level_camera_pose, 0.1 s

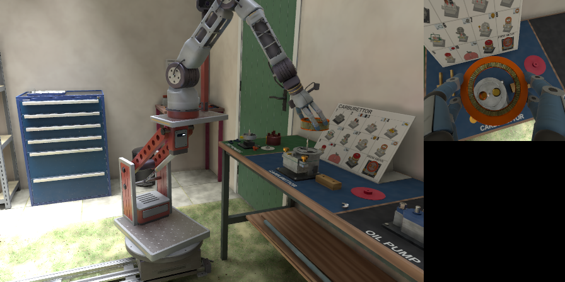R 425 243 1284, 56 83 6, 13 -1 -99, 102, tips 19 -59 148, 18 58 148, -18 58 148, -18 -59 148. Base. Camera 473, 0 25 97, 100 -1 0
R606561571556583506513499401102t500500500i500500500m500500500r500500500 B500500500

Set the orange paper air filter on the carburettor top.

R603573574555583508515499401087t500510501i500482501m500481501r500519502
